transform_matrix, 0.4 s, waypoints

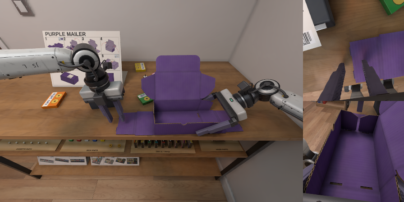R 485 -144 19, -10 81 -58, 99 13 0, 126. L 443 184 34, 2 -10 -99, 13 -99 11, 40. Base. Head 6 43. Camera 152 8 417, 73 7 -68, 10 -99 0
right matrix: -0.076 0.992 -0.104 0.485 0.572 0.129 0.810 -0.144 0.817 0.002 -0.577 0.019; gripper: 0.126
left matrix: 0.992 0.126 0.017 0.443 0.127 -0.986 -0.105 0.184 0.004 0.106 -0.994 0.034; gripper: 0.040
base: 0.000 0.000 0.000
head: 0.101 0.749

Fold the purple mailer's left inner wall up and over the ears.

right matrix: -0.075 0.992 -0.101 0.485 0.570 0.126 0.812 -0.144 0.818 0.004 -0.575 0.020; gripper: 0.123
left matrix: 0.992 0.125 0.016 0.446 0.126 -0.986 -0.104 0.165 0.003 0.105 -0.994 0.013
